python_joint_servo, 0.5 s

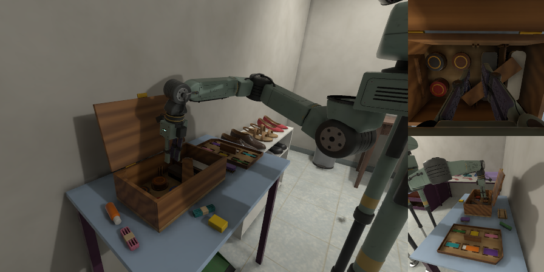R joints 26 105 -88 102 -83 86 75, 710 224 123, 15 1 -99, 3 -100 0, 26. Torso joints 614. Base. Camera 218 647 456, 58 -73 -36, -77 -63 3
arm.servo_j([0.449, 1.832, -1.542, 1.780, -1.453, 1.503, 1.304])
arm.gripper.move(0.026)
torso.move(0.614)
base.move(0.000, 0.000, 0.000)

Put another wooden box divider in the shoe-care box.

arm.servo_j([0.496, 1.769, -1.480, 1.792, -1.406, 1.544, 0.615])
arm.gripper.move(0.045)
torso.move(0.615)
